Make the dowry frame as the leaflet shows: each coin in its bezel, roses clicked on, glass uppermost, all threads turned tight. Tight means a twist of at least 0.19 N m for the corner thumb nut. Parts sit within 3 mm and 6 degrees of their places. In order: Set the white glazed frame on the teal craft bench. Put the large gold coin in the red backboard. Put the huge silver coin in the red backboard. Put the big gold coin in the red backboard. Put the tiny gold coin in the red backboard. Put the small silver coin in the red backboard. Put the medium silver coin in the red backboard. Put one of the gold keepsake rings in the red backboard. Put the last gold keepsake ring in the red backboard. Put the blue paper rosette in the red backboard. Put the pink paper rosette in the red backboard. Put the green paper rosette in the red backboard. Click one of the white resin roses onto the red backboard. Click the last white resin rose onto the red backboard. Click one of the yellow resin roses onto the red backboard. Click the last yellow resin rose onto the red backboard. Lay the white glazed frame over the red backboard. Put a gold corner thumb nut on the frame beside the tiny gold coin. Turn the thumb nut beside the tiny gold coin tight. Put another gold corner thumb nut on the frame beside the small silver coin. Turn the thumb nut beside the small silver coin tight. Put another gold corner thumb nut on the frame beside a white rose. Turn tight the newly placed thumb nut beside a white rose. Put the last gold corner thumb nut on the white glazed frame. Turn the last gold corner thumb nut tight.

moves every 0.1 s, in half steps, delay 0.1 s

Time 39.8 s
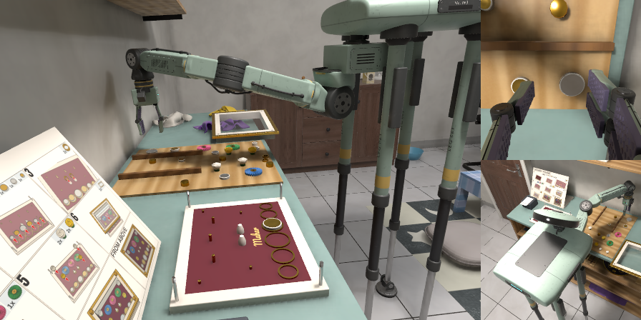C521 R412571528501600500400501491056e490523486

R484542517
R493532505
R498518500
hold
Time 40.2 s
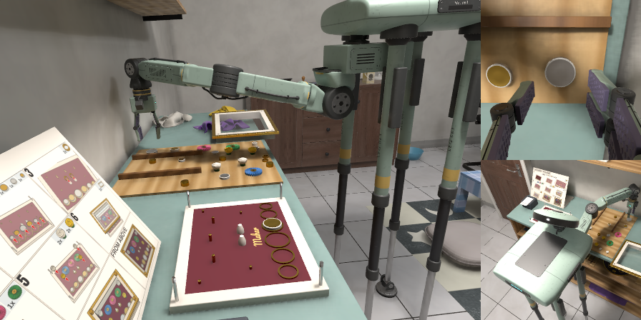C521 R407579534500600500400500491056e487529493

hold
hold
R500514498
R502530498
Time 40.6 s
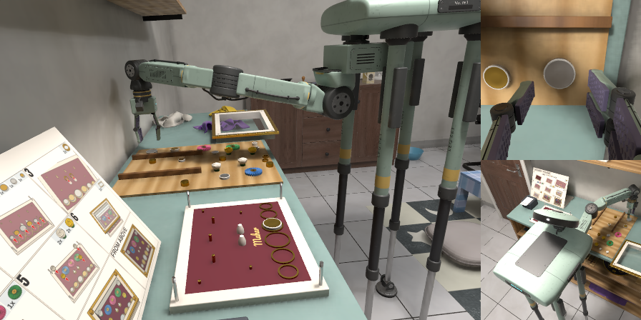C521 R407580534500600500400500491056e487529492

R502542498
R502544498e500514488
R500536498e499508494
R500524500
